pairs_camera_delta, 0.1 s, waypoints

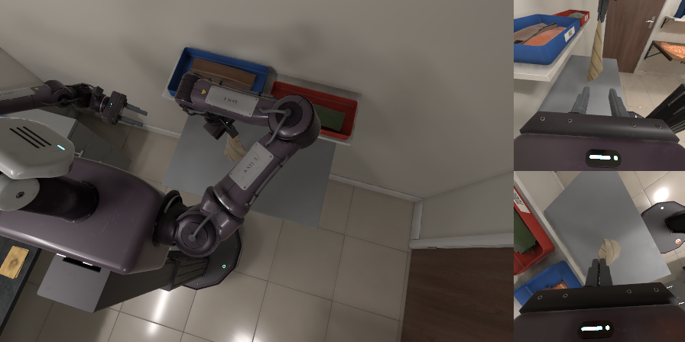R -85 -137 957, 26 22 94, -67 74 1, 2. L -433 -198 1038, 90 33 30, -25 93 -26, 36. Base. Camera 2041, 0 -28 -96

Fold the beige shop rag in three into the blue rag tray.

R: position x=-12 y=-5 z=-6 rotation rx=-7.9 ry=+2.7 rz=+7.5 grip=+1 | L: position x=+3 y=+7 z=+9 rotation rx=-0.4 ry=+1.9 rz=-1.5 | base forward=+0 left=+0 turn_left=+0.0
